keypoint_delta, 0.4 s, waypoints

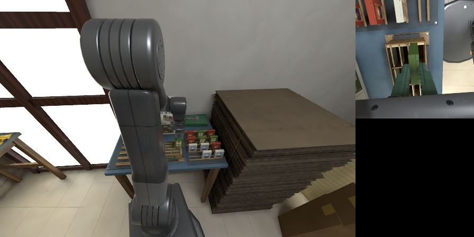R 7 525 465, 1 100 0, 7 0 -100, 15. Base. Camera 1530, 0 63 77, 100 0 0

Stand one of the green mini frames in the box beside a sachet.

R357521539499500494498500508 B500500500
